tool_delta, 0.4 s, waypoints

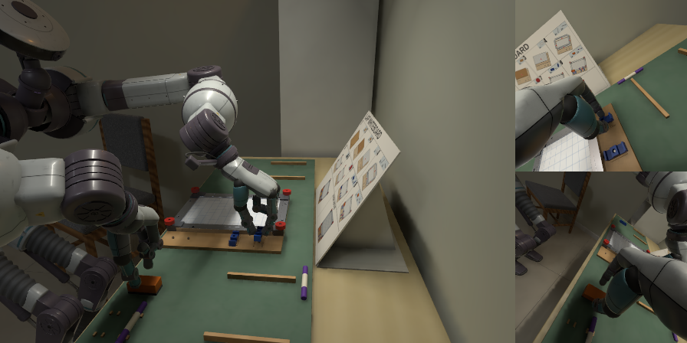R -242 400 568, 0 100 0, 16 0 99, 20, tips 21 30 153, 23 86 155, 8 54 93. L -14 400 716, 0 100 0, -99 0 16, 1, tips 23 -43 154, 24 -74 155, 9 -55 79. Base. Camera 1242, -1 34 94, 100 4 0

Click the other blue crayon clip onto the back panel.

Rt500500500i500500500m500500500 L498501516504501499499t502491498i501509498m500500500
